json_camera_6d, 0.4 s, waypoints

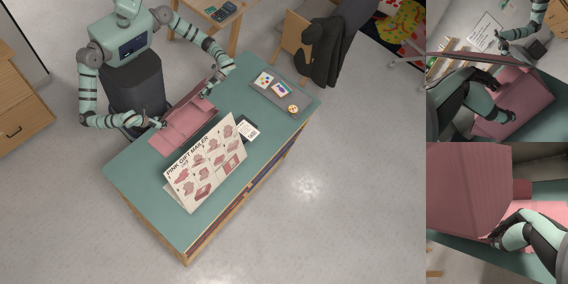R -257 -125 1582, 36 -44 82, 70 71 7, 0, tips 8 34 104, 18 39 104, 1 50 105. L -46 -251 1631, -35 71 61, 56 -37 74, 53, tips 13 -3 104, 18 -70 105, 4 -69 104. Base. Camera 2239, 5 -46 -89
{"right": {"position": [-0.257, -0.125, 1.582], "rotation": [0.611, -0.554, -0.565, 0.703, 0.708, 0.066], "gripper": 0.000, "thumb": [0.008, 0.034, 0.104], "index": [0.018, 0.039, 0.104], "middle": [0.001, 0.050, 0.105]}, "left": {"position": [-0.046, -0.251, 1.631], "rotation": [-0.754, -0.598, 0.271, 0.558, -0.367, 0.744], "gripper": 0.053, "thumb": [0.013, -0.003, 0.104], "index": [0.018, -0.070, 0.105], "middle": [0.004, -0.069, 0.104]}, "base": [0.000, 0.000, 0.000]}

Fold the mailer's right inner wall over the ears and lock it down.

{"right": {"position": [-0.258, -0.124, 1.582], "rotation": [0.619, -0.559, -0.551, 0.701, 0.710, 0.068], "gripper": 0.000, "thumb": [0.026, 0.069, 0.080], "index": [0.015, 0.023, 0.094], "middle": [0.004, 0.033, 0.096]}, "left": {"position": [0.000, -0.266, 1.635], "rotation": [-0.768, -0.584, 0.263, 0.551, -0.392, 0.737], "gripper": 0.057, "thumb": [0.012, -0.004, 0.105], "index": [0.018, -0.074, 0.105], "middle": [0.004, -0.073, 0.105]}, "base": [0.000, 0.000, 0.000]}
